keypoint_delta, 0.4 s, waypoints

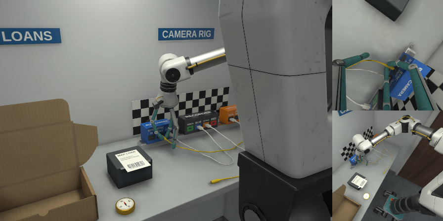R -4 423 890, -6 99 12, -50 -13 86, 45, tips 0 -69 199, 7 0 199, -9 1 199. Base. Camera 481, 0 33 94, 100 -1 0

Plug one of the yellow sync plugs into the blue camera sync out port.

R496498504506503490493498511t500500500i475501491m526500490 B500500500
